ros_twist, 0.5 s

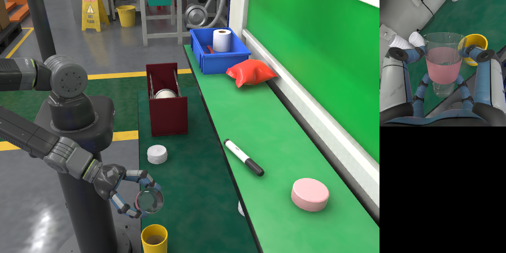R 258 -390 805, 82 -27 -51, -53 -3 -85, 81, tips 0 -49 146, 49 5 146, 4 48 146, -45 -4 146. Camera 283 -1043 1460, 12 83 -54, 99 -14 0

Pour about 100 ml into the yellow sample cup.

twist: {linear: {x: 0.044, y: 0.000, z: 0.089}, angular: {x: -0.63, y: -0.24, z: 0.16}}
gripper: {position: 0.066}
thumb: {thumb_x: 0.000, thumb_y: 0.000, thumb_z: 0.000}
index: {index_x: 0.000, index_y: 0.000, index_z: 0.000}
middle: {middle_x: 0.000, middle_y: 0.000, middle_z: 0.000}
ring: {ring_x: 0.000, ring_y: 0.000, ring_z: 0.000}
